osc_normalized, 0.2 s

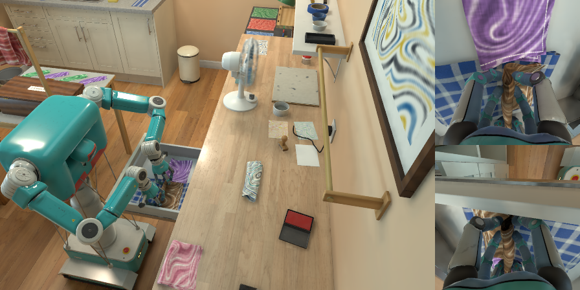R 459 -39 804, 29 10 -95, -69 71 -14, 24, tips 0 -19 123, 19 0 123, 0 19 123, -18 0 123. L 458 91 802, 29 -8 -95, 69 70 15, 24, tips 0 18 123, 19 0 123, 0 -19 123, -18 0 123. Base. Camera 925 -847 2011, -15 71 -69, 98 21 -1

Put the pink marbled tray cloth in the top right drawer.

[-0.024, 0.001, 0.004, -0.007, 0.043, 0.000, 0.55, 0.000, -0.011, 0.000, 0.013, 0.000, -0.001, 0.000, 0.000, 0.000, -0.013, 0.000, 0.000, -0.023, 0.002, 0.002, -0.006, 0.032, 0.001, 0.56, 0.000, 0.007, 0.002, 0.008, 0.000, -0.001, 0.000, 0.000, 0.000, -0.007, 0.000, -0.001, 0.000, 0.000, 0.000]
